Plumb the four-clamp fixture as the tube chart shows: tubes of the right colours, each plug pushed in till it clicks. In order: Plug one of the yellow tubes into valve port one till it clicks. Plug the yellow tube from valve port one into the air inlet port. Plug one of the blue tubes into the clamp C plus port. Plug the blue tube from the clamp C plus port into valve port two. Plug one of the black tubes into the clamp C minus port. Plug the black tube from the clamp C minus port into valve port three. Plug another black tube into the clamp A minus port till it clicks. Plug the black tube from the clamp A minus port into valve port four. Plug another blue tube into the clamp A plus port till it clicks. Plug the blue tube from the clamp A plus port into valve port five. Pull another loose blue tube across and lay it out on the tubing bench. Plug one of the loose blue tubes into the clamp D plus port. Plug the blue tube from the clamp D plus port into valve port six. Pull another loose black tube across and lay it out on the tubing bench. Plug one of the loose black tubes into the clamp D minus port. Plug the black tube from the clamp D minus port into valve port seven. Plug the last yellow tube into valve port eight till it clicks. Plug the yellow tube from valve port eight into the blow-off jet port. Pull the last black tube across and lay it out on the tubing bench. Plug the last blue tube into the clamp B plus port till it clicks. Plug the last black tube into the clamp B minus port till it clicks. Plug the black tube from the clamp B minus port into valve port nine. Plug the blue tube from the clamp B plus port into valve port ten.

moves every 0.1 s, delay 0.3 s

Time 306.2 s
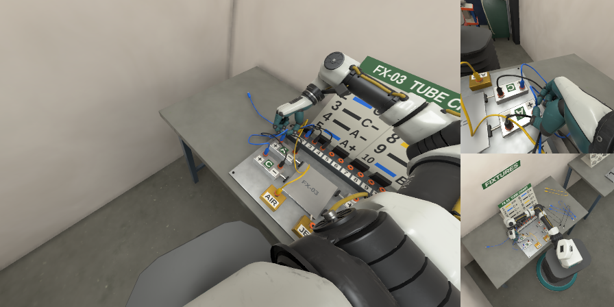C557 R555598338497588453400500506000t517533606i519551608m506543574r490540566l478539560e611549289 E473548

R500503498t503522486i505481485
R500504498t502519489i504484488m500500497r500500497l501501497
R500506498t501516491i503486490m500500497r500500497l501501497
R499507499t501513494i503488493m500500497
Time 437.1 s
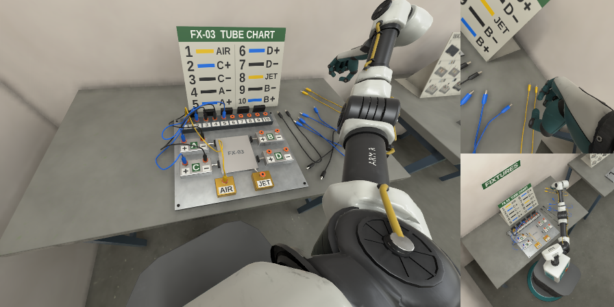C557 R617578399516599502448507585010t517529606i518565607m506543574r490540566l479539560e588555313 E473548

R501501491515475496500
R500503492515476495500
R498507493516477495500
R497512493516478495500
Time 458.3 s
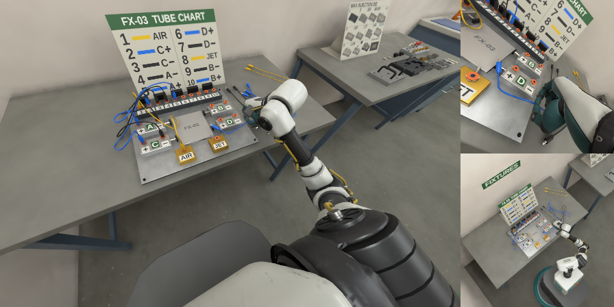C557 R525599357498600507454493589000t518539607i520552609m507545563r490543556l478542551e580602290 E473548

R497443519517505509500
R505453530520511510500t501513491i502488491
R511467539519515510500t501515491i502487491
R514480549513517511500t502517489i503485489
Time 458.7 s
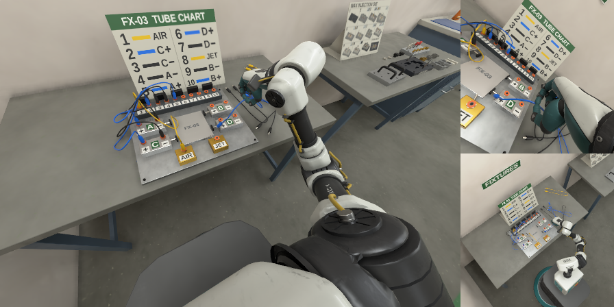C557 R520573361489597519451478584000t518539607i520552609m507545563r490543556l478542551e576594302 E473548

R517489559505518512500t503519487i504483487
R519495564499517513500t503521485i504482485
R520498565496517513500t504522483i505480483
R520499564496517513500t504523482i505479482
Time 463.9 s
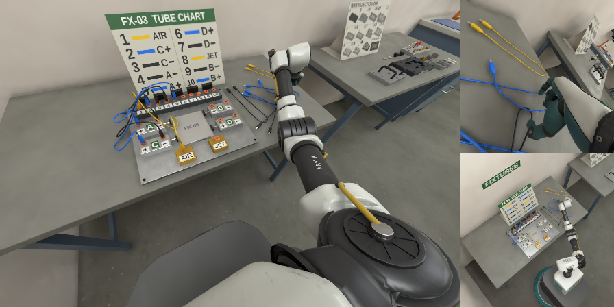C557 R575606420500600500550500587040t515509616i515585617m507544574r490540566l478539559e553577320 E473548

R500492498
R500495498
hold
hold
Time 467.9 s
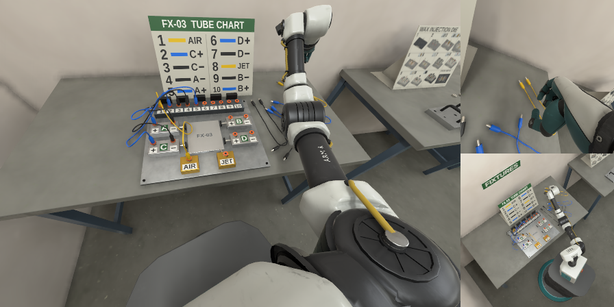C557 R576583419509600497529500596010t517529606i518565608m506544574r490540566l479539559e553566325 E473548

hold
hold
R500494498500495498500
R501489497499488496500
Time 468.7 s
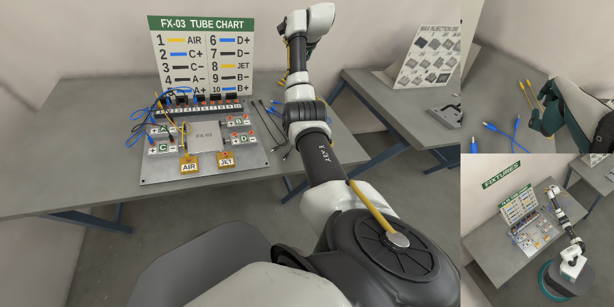C557 R577580418514599498515500599010t517529606i518565608m506544574r490540566l479539559e554565324 E473548

R505497492502471489500
R505497492503471489500
R504498492504471490500
R505498492505471491500
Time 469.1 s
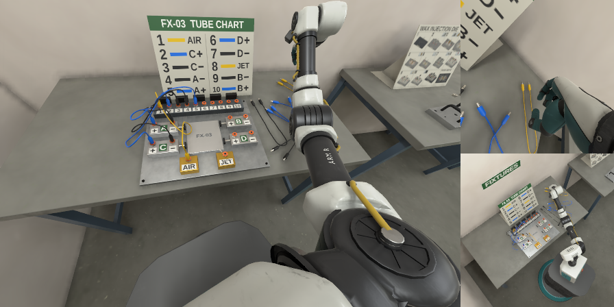C557 R579578417527596505481500598010t517529606i518565608m506544574r490540566l479539559e559568323 E473548

R505498492506471492500
R505499493507471492500
R505501493508471493500
R505504493509472494500
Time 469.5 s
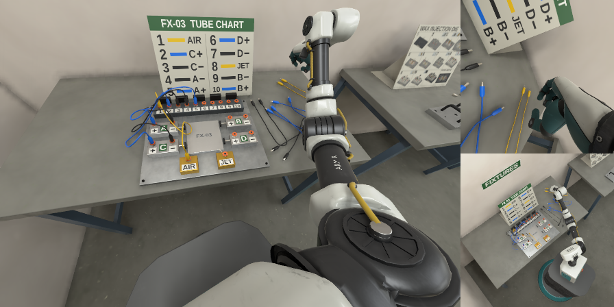C557 R581578415535590527439500579010t517529606i518565608m506544574r490540566l479539559e572573316 E473548

R505512492509471495500
R505522493509471496500
R505533494510472497500
R504541495510474498500
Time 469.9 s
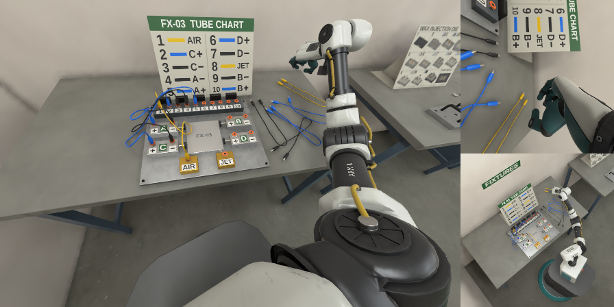C557 R583579414530583547415500553010t517529606i518565608m506544574r490540566l479539559e583573311 E473548

R504539496509478499500
R503533497507482500500
R501527497504489500500
R500523497
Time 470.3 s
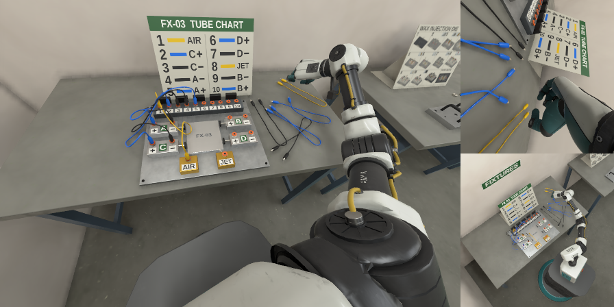C557 R584595413510573567401500514010t517529606i518565608m506544574r490540566l479539559e594573302 E473548

R500514497
R500506498
R500501498
hold
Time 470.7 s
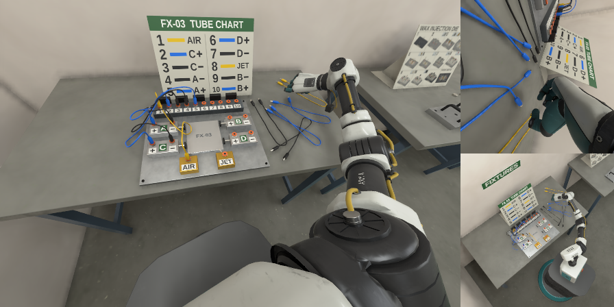C557 R584605412503571570400500504010t517529606i518565608m506544574r490540566l479539559e593575301 E473548

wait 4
R499497498
hold
hold
hold
R499504499500498500500
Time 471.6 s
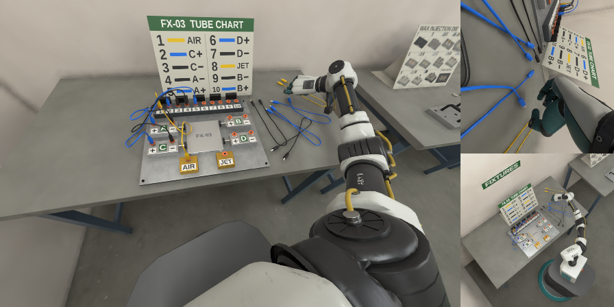C557 R584606413503571570400500504010t517529606i518565608m506544574r490540566l479539559e593575302 E473548

R499511499500497500500
R499515499500496500500
R499515499501497500500
R499513498501498500500
R500510498
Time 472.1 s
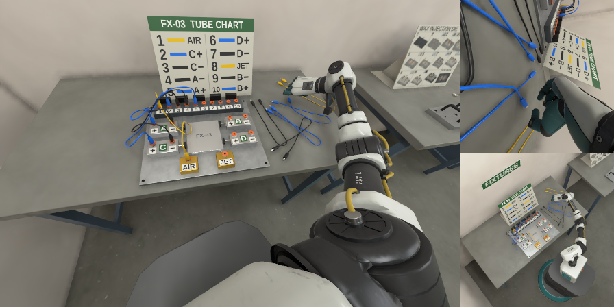C557 R584609413501571570400500502010t517529606i518565608m506544574r490540566l479539559e591576303 E473548

R500507498
R499505498t500505500i500495500
R499502498
R500501497i500495500
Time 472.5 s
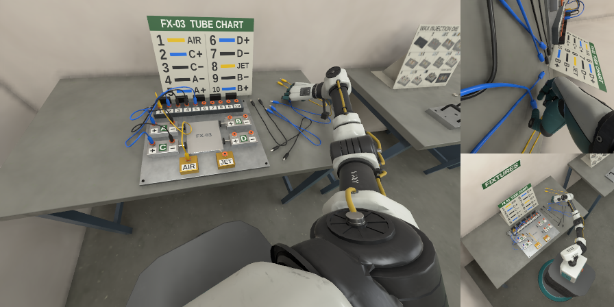C557 R584615413499571571400500499010t517529606i518565608m506544574r490540566l479539559e589577304 E473548

Ri500495500
Ri500495500
R500501498t500501500i501495500
R500500498t500499500i500499500
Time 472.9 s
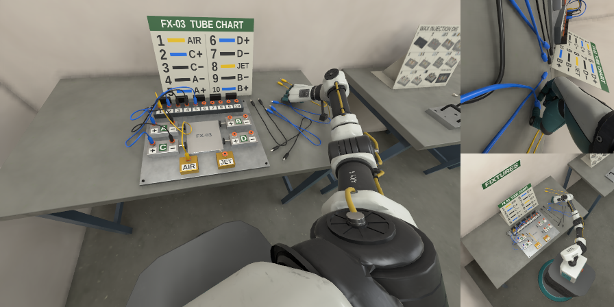C557 R584617413499570571400500499004t517533606i518562608m506543574r490540566l479539559e588578305 E473548

R500498498t501504497i501495497m500500499r500500499l500501499
R501495498t501510494i502490494m500500497r500500497l500500498
R500489498t502515492i503486491l501500497
R499484498t501510495i502490494m500500497r500500497l501500497
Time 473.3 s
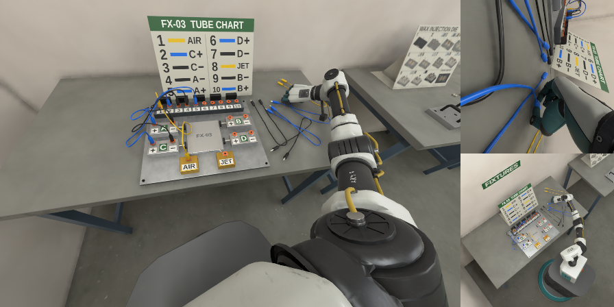C557 R584617413499571571400500499003t517533607i518559608m506543574r490540566l479539559e588578305 E473548

R499482497t501506497i501493497m500500497r500500497
R499482497m500500497r500500497l500500498
R499487498m500500497r500500497l500500498
Rm500500497r500500497l500500498
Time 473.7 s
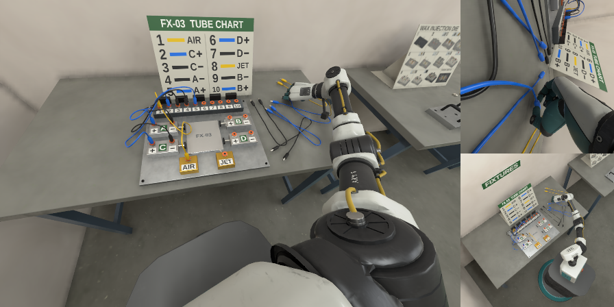C557 R584614413499571571400500499001t518534606i519558607m506544571r490540563l479539556e589577304 E473548

hold
Rm500500497r500501497l500501498
hold
R499491497500499500500
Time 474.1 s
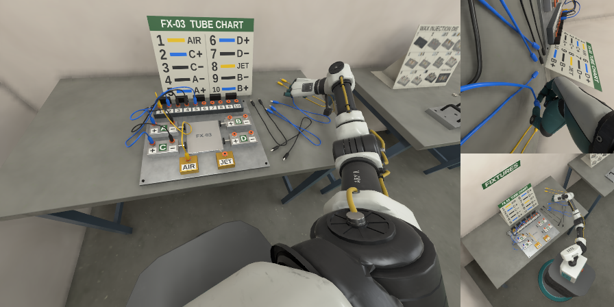C557 R584609413499571571400500499002t518534606i518558608m506544567r490540560l479539554e590576304 E473548

R498479496501497500500m500501498r499501499l500501499
R495463494502494500500
R490450490503490499500
R485441485504488499500r500502499l500501499
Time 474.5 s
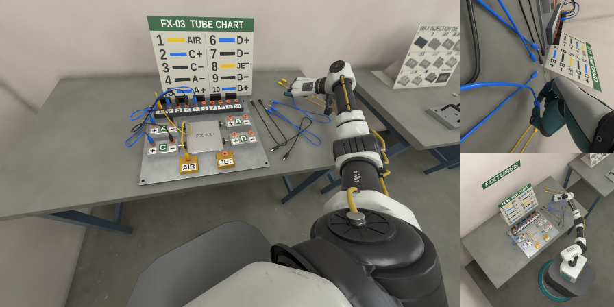C557 R584606413498570571400500497002t518534606i518558608m506544564r490541557l479540552e591574304 E473548

R480439480504486500500t500507497i501493496
R474446474502483500500t501509496i502491495
R466457467500480500500t501511495i502490494
R459471461497478500500t501512493i502488493
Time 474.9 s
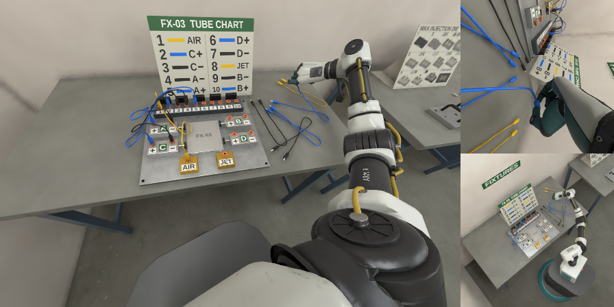C557 R579588409489568573401501484002t518534606i518558608m506545563r490543556l478541551e594570304 E473548

R454484457495477500500t501514492i502487492
R452493455494476500500t501515491i503486491
R452498455494476501500
R452499455493478502500t502515493i498485491
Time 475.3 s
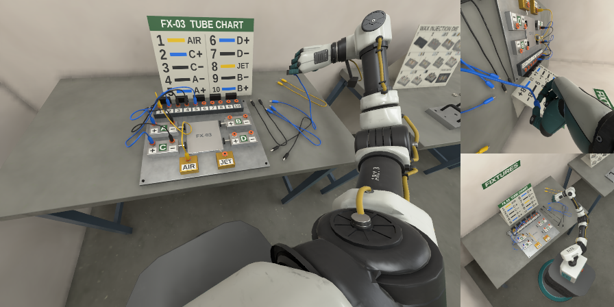C557 R564573396470568566410501457002t518534606i518558608m506545563r490543556l478542550e597564303 E473548

R451499454492481502500i501484490
R453499456486489502500
R457499460479500500500
R464499467474509498500
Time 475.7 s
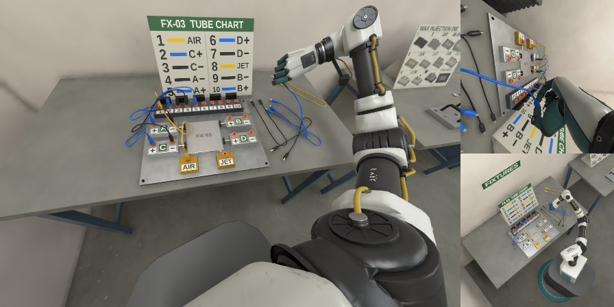C557 R544572378451573548427496432001t516535606i520558609m506545563r490543556l478542550e597566302 E473548

R470501472472514497500t504514492i502486491
R476502477472516497500t504515492i502485490
R479503480473516497500t504514493i502486491
R481504483473516496500t504515492i502485490
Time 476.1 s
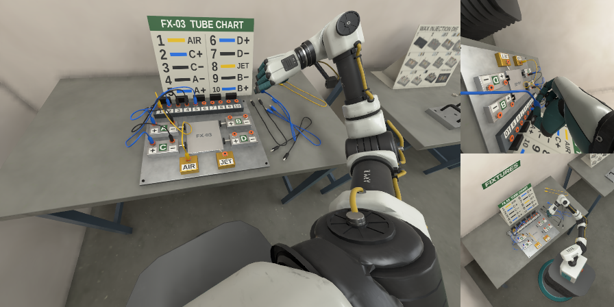C557 R528573362452584526425477438001t516535606i519558609m506545563r490543556l478542550e595570302 E473548

R484506485474517495500t503511495i500489493m500501499
R486508487474517495500t502508496i501493495
R488509488475517495500
R489510489475518495500i501493496
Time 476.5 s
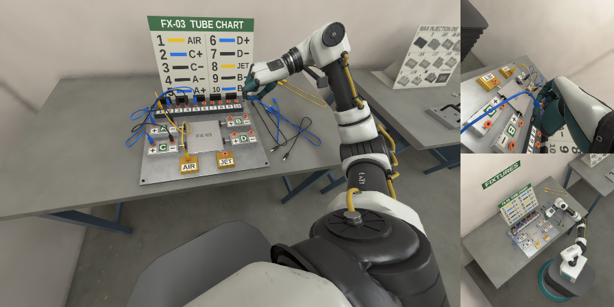C557 R519576353462592499411463473002t518534607i518557608m506545563r490543556l478542550e594575302 E473548

R491511490475518494500t501508496
R492512491475517494500
R492512492475517495500
R493513492475517494500
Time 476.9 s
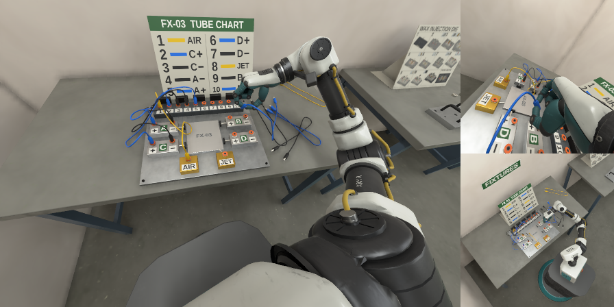C557 R515581348465590474406466509002t518534607i518558608m506546562r490543556l478542550e594578300 E473548

R494514493475518494500
R495515494477516495500
R496517495480513496500
R497520495484510497500
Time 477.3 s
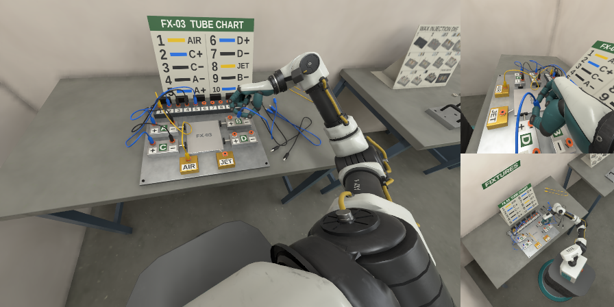C557 R512586344463579452411483541002t518534607i518558608m506546562r490543556l478542550e594581297 E473548

R498522497490506498500
R499519498495503499500
R499511499
R500504498499501500500
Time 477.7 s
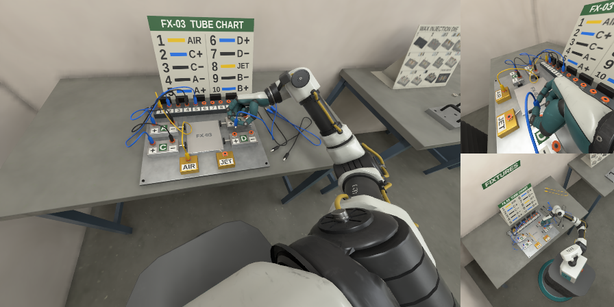C557 R511595343458568440417498556002t518534607i518558608m506546562r490543556l478542550e594585294 E473548

hold
hold
R499498499
hold
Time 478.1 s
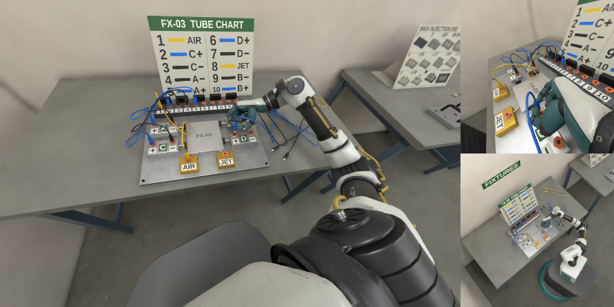C557 R511598342457567439418500558002t518534607i518558608m506546562r490543556l478542550e594587293 E473548

hold
hold
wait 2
R500499499
hold
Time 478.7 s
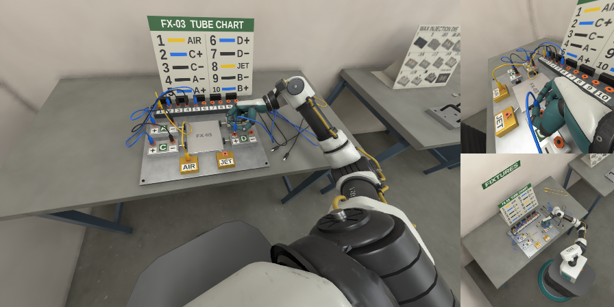C557 R511598343457567439418500558002t518534607i518558608m506546562r490543556l478542550e594587293 E473548

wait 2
R499498499
R500499500
R501500502501500502500
R501501502502500502500
R501503500
R500503499
hold
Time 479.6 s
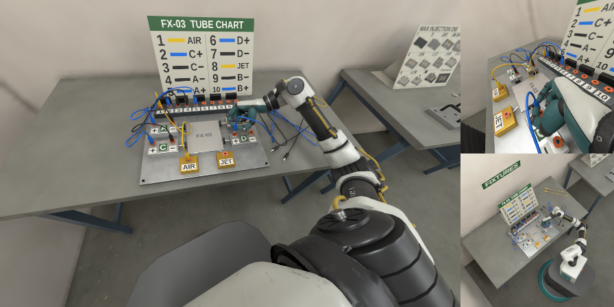C557 R511599343456567440418499558002t518534607i518558608m506546562r490543556l478542550e594587293 E473548

hold
hold
R500499498500500501500
hold
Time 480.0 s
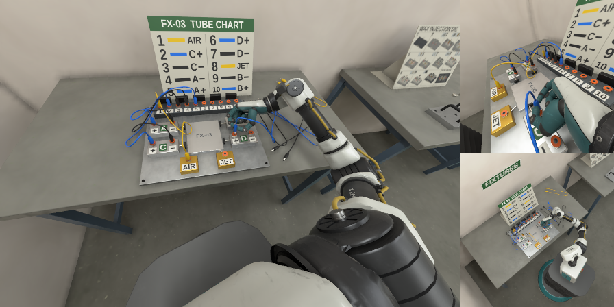C557 R511600344456567440418497558002t518534607i518558608m506546562r490543556l478542550e594587292 E473548

R500500498
R499502498
R499502498
R499501499
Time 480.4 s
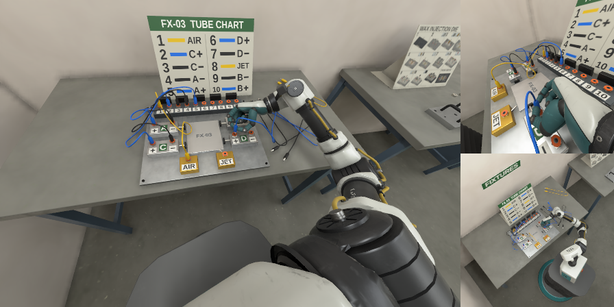C557 R512600343455566440418497558002t518534607i518558608m506546562r490543556l478542550e595587292 E473548

hold
R500499498
R501500498
R500500499
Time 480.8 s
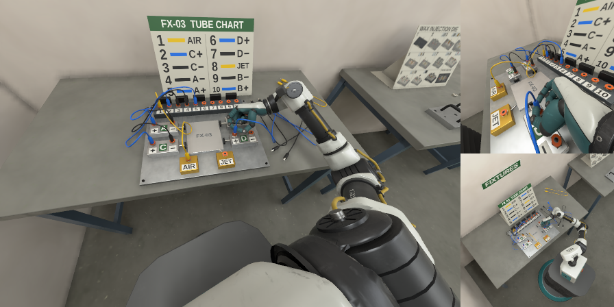C557 R511602343455566440418497558002t518534607i518558608m506546562r490543556l478542550e594588292 E473548

Rt500509495
R499501499t500510494i502490495
R499502498t500512493i502489494
R500502498t501513493i503488493
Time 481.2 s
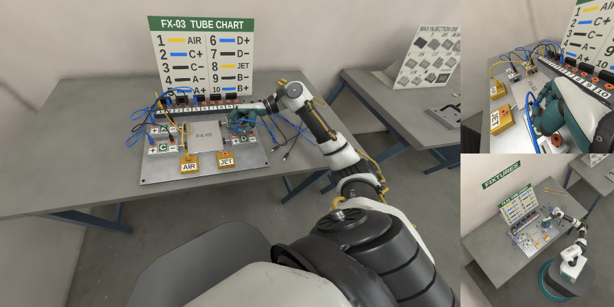C557 R512602343455566440418497558002t518534606i518558608m506546562r490543556l478542550e594588292 E473548

R500502498t501515492i503486492
R499498499t501516491i502485491
hold
hold
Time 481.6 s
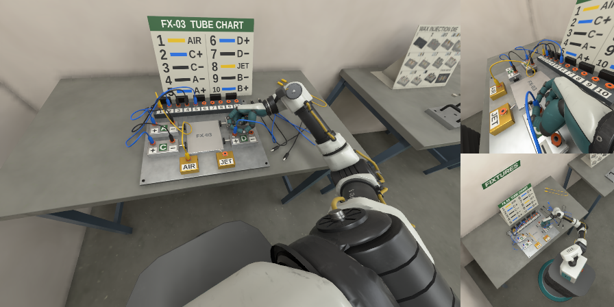C557 R512603343455566440418497558001t518535606i524556608m506546562r490543556l478542550e594588291 E473548

R500498499
hold
hold
Rt502512493i502489493
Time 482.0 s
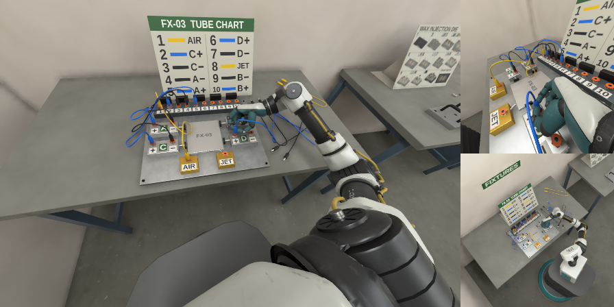C557 R511602343455566440418497558002t517534607i518558609m506546562r490543556l478542550e594588291 E473548

R500499499t502510494i502490494
R500501499t502511494
R500503499
R500505499t502514492i503488492
R500506499t501516491i503486491
R500507499500500500500t501518490i504484490
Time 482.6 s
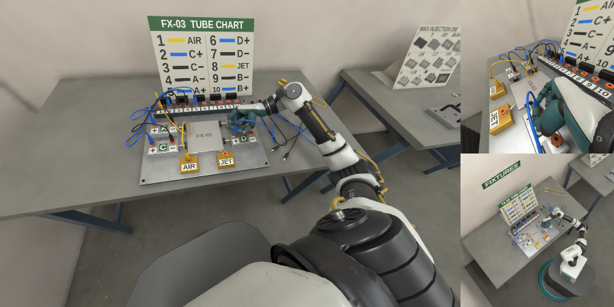C557 R512603344455566440418496558002t518534606i518557608m506546562r490543556l478542550e594589291 E473548

R501508499t501520488i504482488
R501507499t501522486i505480487
Rt501523485i505480486
R500504498t500523485
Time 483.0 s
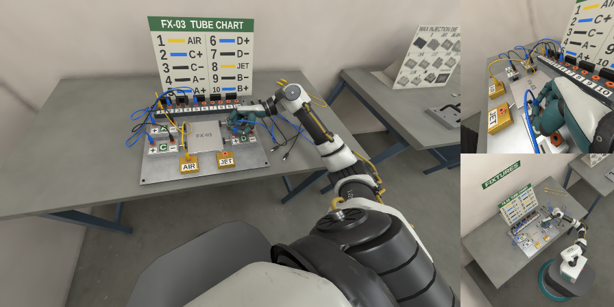C557 R512605344455566440418496558002t520534606i518557608m506546562r490543556l478542550e593590291 E473548

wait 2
R500501498500500500500t499512494i502489494
R500498499t500499500i500499500
Rt500497500i500502500
R500497498501500500500t500496500i499504500
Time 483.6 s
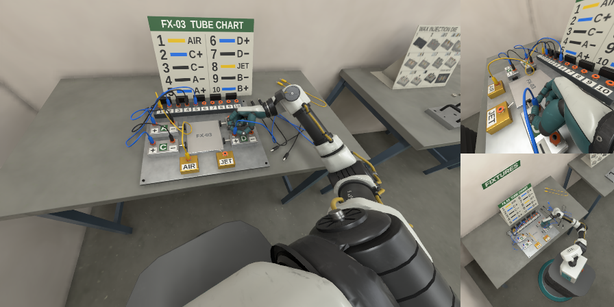C557 R512605344455566440418496558002t521535606i518558608m506546562r490543556l478542550e593590291 E473548

R499492497505500496500
R498487497510500492500t500499500i500503500m500500501r500499501l500500501
R498485498513501489500t499501500m500499505r500498504l500498503
R498485498513501489500t498501500m500499506r500499503l501497504
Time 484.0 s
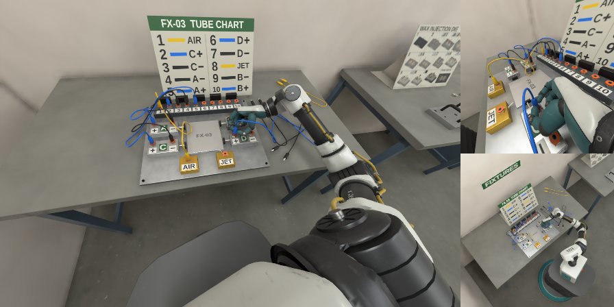C557 R512605344455567441418495558006t521531606i518560608m506546562r490543556l478542550e594589291 E473548

R498485498513500489500m500498508r500498506l500499504
R498486497512500489500t498500500m500499507r500500504l501500503
R498491498507500493500r500500504l501500502
Rm500500503r500500502l501500502
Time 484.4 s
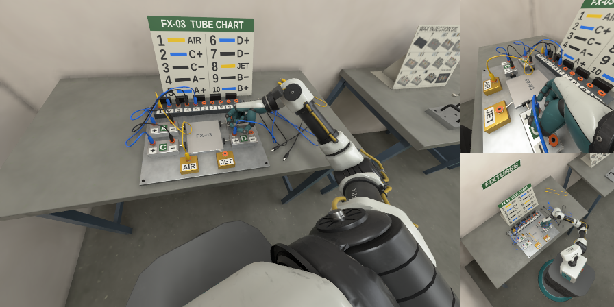C557 R512601344464580452418498558007t520531606i518562608m506545566r490542559l478540553e596586292 E473548

Rr500500502
Rr500500502l500500502
R500498498501500500500r500500502
Rl500500502
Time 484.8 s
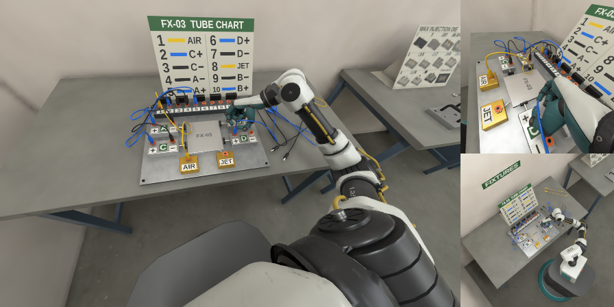C557 R512598344473588462418500558006t518532606i518562608m506543573r490541564l479540557e594587293 E473548

Rr500499501l500500501
R499499499
hold
Rt499505500i500495500
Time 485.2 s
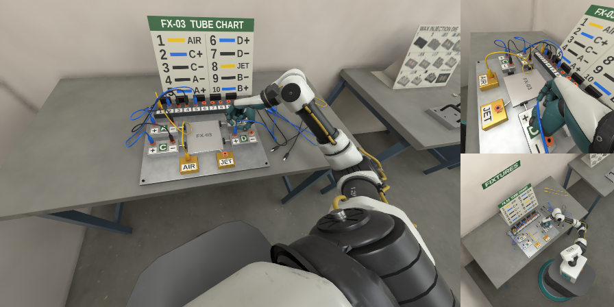C557 R512598344472588462418499558006t518532606i518562608m506543574r490541566l479540559e595586293 E473548

R499499499
Rt500504500i501495500
R499499499i501495500
R499499499t500501500i500495500
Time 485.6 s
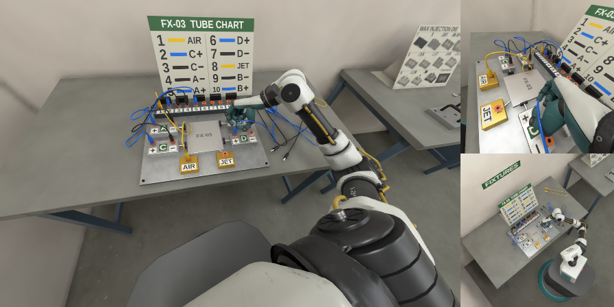C557 R512598344472588462418499558003t517534606i518560608m506543574r490540566l478540559e594587293 E473548

Rt500496500i500495500
R499499499t500496500i501495499
Ri501495499
R499500499i501495498
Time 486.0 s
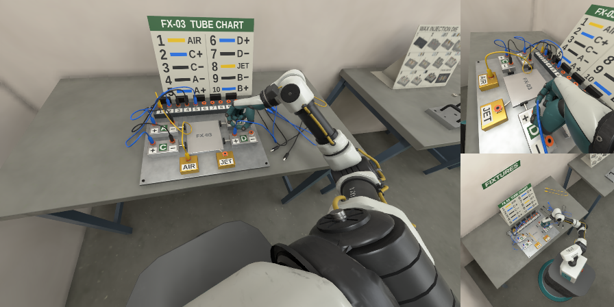C557 R512598344472588462418499558000t518537606i519555608m506543574r490540566l478540559e594587293 E473548

Rt501508496i501493495m500500499r500500499
R500501499t502518491i503486489m500500497r500500497l501500498
R500502499t503524486i504481484
R500503499m500500497r500500497l501500497
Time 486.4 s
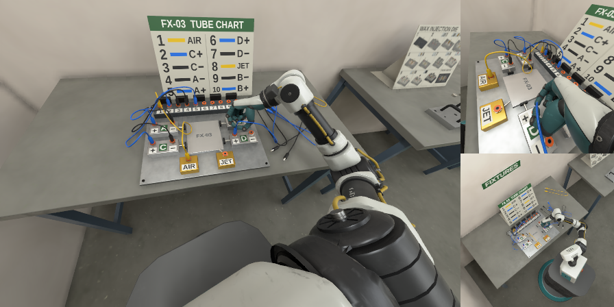C557 R511598344472588462418499558000t518533606i520550608m506543574r490540566l478540559e594587293 E473548

R499504499m500500497r500500497
R499506500t502522487m500500497r500500497l500500498
R499507500m500500497r500500497l500500498
R499508500m500500497r500500497l500500498
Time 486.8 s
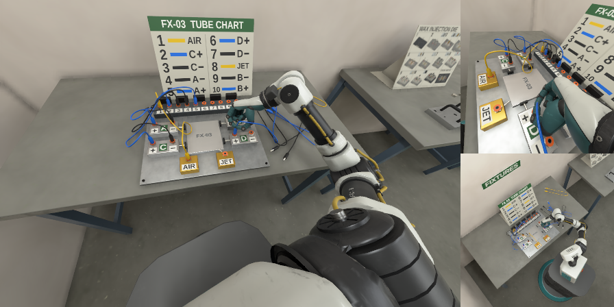C557 R511599344472588462418499558000t518537605i520549606m507543571r490540563l479540557e594588293 E473548

R499507499m500500497l500501498
Rm500500497r500501497l500501498
Rl500501498
Rm500501498l500501498
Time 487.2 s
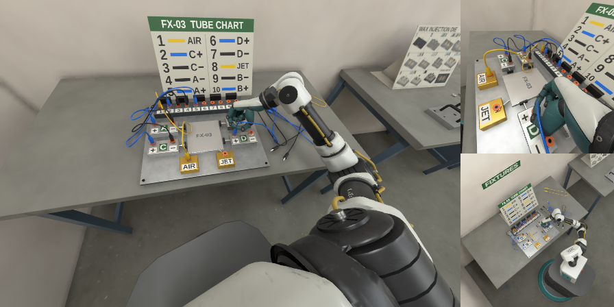C557 R511600345472588462418499558000t518537605i520549606m507544566r490540559l479540554e593589293 E473548

Rr499501499
Rm500501499l500501499
Rt502521488
R499501499t501515492i502489491m500500502r500500501l500499501
R499497499t500503500i500504499m500499507r500499506l500499503
R499497499t499493502i498515502m500500508l501498506
R499496499t499491502i497516501
